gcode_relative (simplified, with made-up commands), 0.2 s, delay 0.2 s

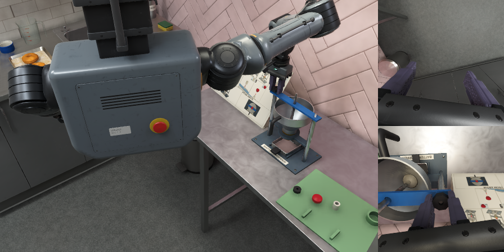R 416 -575 273, 0 0 -100, 83 56 0, 29. L 635 205 232, 0 0 -100, 0 100 0, 94. Base. Camera -749 -36 1159, 75 -10 -66, -17 -99 -3

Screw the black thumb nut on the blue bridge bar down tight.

T1 G91 G1 X0.0 Y0.0 Z0.0 A0.0 B0.0 C0.2 S38.7
